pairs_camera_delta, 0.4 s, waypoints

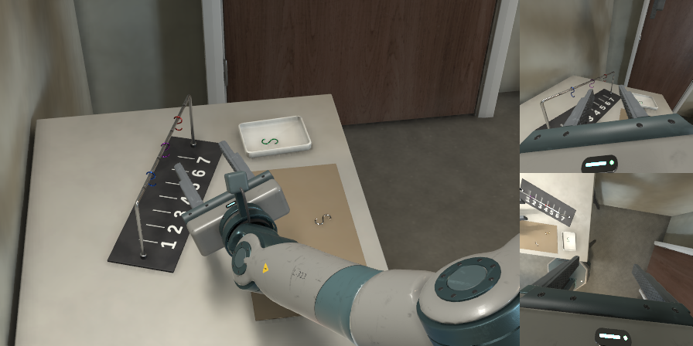R -25 -466 1377, 1 75 67, -13 -66 74, 128. L -80 -15 1241, -34 -48 81, 88 -46 11, 60. Camera 927, -1 -74 -67

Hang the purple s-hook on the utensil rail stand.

R: position x=+0 y=+0 z=+0 rotation rx=+0.1 ry=-0.1 rz=+0.1 | L: position x=+45 y=-11 z=-39 rotation rx=+0.5 ry=+0.0 rz=+0.1 grip=+20
